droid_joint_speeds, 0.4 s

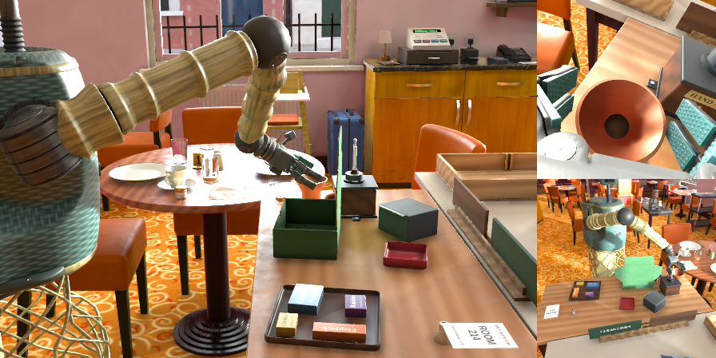R joints 112 -1 49 96 -127 -73 -51, 842 125 871, 80 -23 -55, -28 -96 -1, 112. Torso joints 581. Base. Camera 18 -1481 1408, 37 88 -29, 92 -39 -2

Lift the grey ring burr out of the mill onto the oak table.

[0.24, 0.09, 0.17, 0.06, 0.24, -0.06, -0.21, 0.00, 0.000, 0.000, 0.000, 0.000]
